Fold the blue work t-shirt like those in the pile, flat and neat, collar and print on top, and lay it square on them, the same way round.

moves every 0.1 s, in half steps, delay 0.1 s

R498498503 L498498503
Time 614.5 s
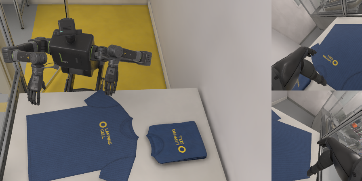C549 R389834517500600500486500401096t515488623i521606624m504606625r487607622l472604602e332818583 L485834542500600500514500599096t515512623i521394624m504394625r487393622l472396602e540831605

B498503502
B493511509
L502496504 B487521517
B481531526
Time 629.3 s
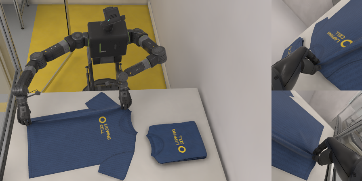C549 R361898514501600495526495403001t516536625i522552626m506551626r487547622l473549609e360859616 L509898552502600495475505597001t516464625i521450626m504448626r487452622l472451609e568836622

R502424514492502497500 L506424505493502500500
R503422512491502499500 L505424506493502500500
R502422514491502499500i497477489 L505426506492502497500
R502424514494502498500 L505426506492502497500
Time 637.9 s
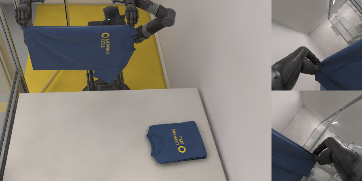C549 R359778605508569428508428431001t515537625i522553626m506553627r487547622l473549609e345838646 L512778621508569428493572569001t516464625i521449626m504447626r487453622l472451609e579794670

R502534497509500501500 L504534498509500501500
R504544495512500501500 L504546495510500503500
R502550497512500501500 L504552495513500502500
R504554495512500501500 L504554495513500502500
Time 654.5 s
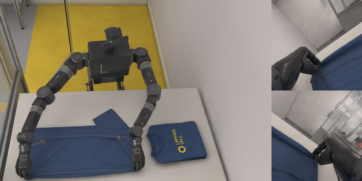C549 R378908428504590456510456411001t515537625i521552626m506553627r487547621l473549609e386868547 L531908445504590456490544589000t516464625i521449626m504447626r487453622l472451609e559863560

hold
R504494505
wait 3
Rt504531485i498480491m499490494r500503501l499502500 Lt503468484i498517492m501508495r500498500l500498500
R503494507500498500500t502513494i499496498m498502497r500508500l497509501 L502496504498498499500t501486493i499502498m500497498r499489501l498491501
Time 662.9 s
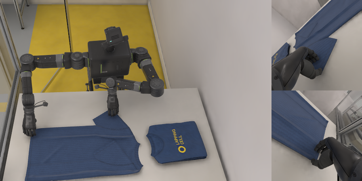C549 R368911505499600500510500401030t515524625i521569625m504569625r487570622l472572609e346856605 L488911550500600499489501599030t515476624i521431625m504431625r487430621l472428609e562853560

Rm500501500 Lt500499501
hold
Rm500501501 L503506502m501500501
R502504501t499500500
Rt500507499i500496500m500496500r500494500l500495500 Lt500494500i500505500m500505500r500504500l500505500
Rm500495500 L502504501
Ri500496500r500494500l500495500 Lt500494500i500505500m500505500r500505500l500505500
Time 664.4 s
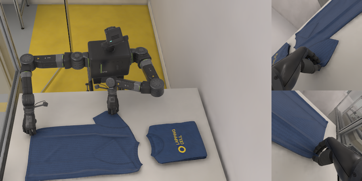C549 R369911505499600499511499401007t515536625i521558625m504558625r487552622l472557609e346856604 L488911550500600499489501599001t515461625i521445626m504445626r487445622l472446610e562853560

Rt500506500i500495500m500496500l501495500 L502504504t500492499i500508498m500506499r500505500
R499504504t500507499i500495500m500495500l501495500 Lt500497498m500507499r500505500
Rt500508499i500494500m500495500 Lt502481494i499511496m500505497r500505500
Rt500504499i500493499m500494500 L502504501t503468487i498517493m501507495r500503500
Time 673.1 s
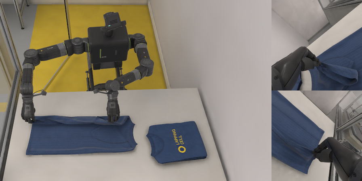C549 R366900518499600507509507401000t514545624i523552626m504553626r487547621l473549609e350855617 L490880509501599485491515598000t513451624i521451625m504446627r487453622l472451610e545844597

R503512490504502501500 L505546459496502499500
R503510490 L504544464494502501500
R504508491503500500500 L503544468
R503508492503500500500 L506542472
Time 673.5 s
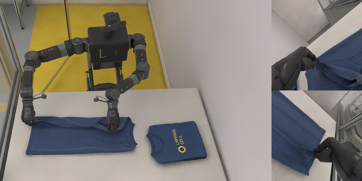C549 R366903516499599510508510401000t514545624i523552626m504553626r487547621l473549609e353856613 L491890500501598482492518598000t513451624i521451625m504446627r487453622l472451610e539850595

R502508494503500502500 L504540478496500499500
R501508496503502502500 L504538481
R502506497 L502532484
R502504497 L502528487497500500500
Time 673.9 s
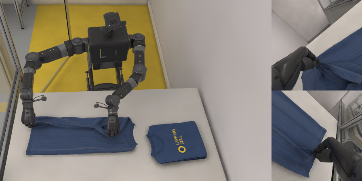C549 R366905514499599513508513401000t514546624i523552626m504553626r487547621l473549609e354856610 L491898495502598481492519598000t513451624i521451625m504446627r487453622l472451610e534855595

R501504498502500501500 L501524491
R503502500 L505522494
R504502501 L502516497
R502500501 L502510497498500499500
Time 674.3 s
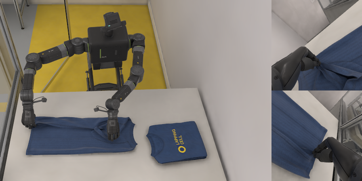C549 R366906514498599514508514401000t514546624i523552626m504553626r487547621l473549609e355856609 L491904493501598480493520598000t513451624i521451625m504446627r487453622l472451610e530859595

R500498503501500498500 L502506501
hold
L502498504
hold
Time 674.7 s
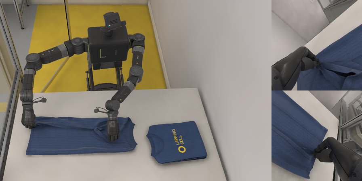C549 R366907514499599514508514401000t514546624i523552626m504553626r487547621l473549609e355857609 L491905492502598479493521598000t513451624i521451625m504446627r487453622l472451610e529860595

hold
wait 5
R503498500502502501500
R502498497504502501500
R501498491507500500500 L502498501499500502500
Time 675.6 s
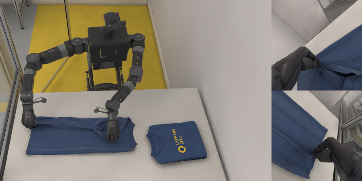C549 R366907513499599515507515401000t514546624i523552626m504553626r487547621l473549609e356857608 L491905492502598479493521598000t513451624i521451625m504446627r487453622l472451610e529860595

R502498487509500501500
R503498485510500503500 L500500500
R503498485513500502500 L500498500498500499500
R503498485515500503500
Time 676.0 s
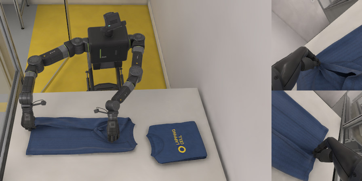C549 R367907511498598522507522403000t514546624i523552626m504553626r487547621l473549609e360856603 L491905491501598479493521597000t513451624i521451625m504446627r487453622l472451610e528860595

R503498485513500502500 L502498501497500500500
R504498488512500501500
R503498490509500501500
R502498494508500503500i495479490
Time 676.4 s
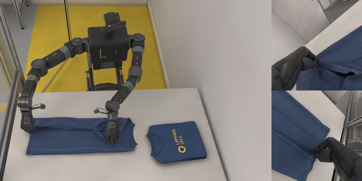C549 R367907508498595531507531405000t514546624i523552626m504553626r487547621l473549609e368856595 L491905491501598478493522597000t513451624i521451625m504446627r487453622l472451610e527860595

R502496497506500502500 L502496504
hold
hold
hold
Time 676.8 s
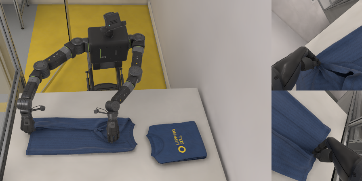C549 R367907507497594534507534406000t514546624i523553626m503553626r487547621l473549609e372855590 L491905491501597478493522597000t513451624i521451625m504446627r487453622l472451610e527860595

hold
hold
R502498504
L503498507
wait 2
L502496504
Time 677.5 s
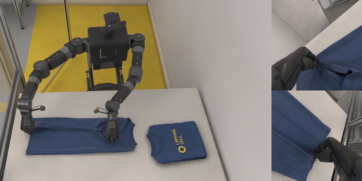C549 R367907507497594534506534406000t514546624i523553626m503553626r487547621l473549609e372855591 L491905491501597478493522597000t513451624i521451625m504446627r487453622l472451610e528860595

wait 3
Lt507468483
Rt504526487i496483493m501492496r500503501l499502500 Lt506475488i498514494m500510495r500497500l500497500
R500496503498500499500t502505496i498498497m501504498r500508500l498510501 L500498503497502500500t503497497i500498500m499496499r500489501l498489501
R502494501496500499500t501483500i498514499m500514500r500518501l499522501 Lt502523502i499482501m500489500r499480501l499477501
R502492501t501476501i498518499m500518500r500519500l501520500 L502498501496500499500t502524501i497479500m501485499r500480500l500482500
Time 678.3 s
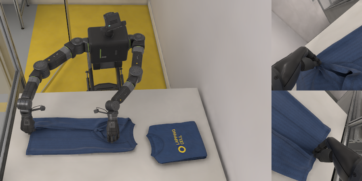C549 R367907507497594534507534406000t514546624i523554627m504554625r487550622l472552610e372855591 L491905491501597477493523597000t514450623i524451625m503444627r487449622l471447610e528860595

R503492500496500499500t502473501i498518499m500515500r501512500 L498496499t503522501i500485499m501487498l501491499
R502492497496500499500t500487500i499509500m500507500r500509500l501506499 L498496499496500499500t500513499i499490499m500492499r501493499l502494499
R502492497493500500500t500497500i500502500 L500496497496500499500m500497500l501496499
R502490497493500500500 L501496498496500499500
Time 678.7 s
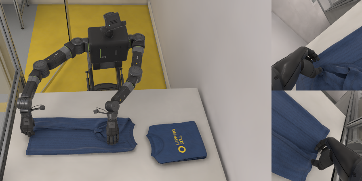C549 R367906506498595531507531405037t515520624i521573625m504572625r488569622l473573610e371855591 L490905490501597475493525597029t515475624i522431625m504429625r487429622l472429610e527861595

Rm500499500 L500496500496500499500
R502494501497500500500 L499496502t500500501
hold
R503496502
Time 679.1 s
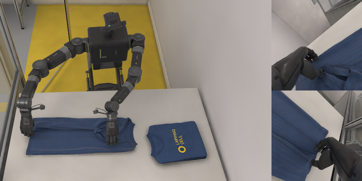C549 R367906505498596528507528404036t515521624i521572625m504572625r487572622l472574609e370855592 L490905489502596473493528596035t515479624i521428625m504428625r488428621l472426609e527861595

L502498504
hold
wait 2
R500492503498500499500t500501500i500499500r500497500l500497500 L502490504
R502486504t500508499i500496500m500498500 L501484506500504500500
